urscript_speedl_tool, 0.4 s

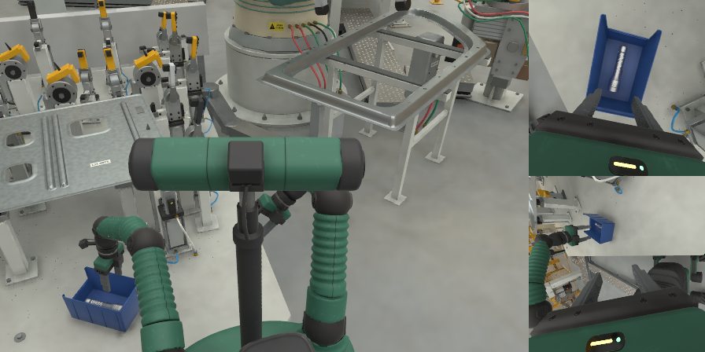R -53 1029 1079, -67 71 -21, 68 70 21, 65. L -533 1256 1087, -11 99 4, 28 0 96, 65. Base. Camera 1442, 0 59 80, 100 0 0

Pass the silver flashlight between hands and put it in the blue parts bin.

speedl(in_tool([0.000, 0.000, 0.000, 0.00, 0.00, 0.00]), a=5) # right
rq_move(104) # right
speedl(in_tool([0.015, -0.002, -0.126, 0.00, 0.00, 0.00]), a=5) # left
rq_move(103) # left
set_base([0.000, 0.000, 0.000])
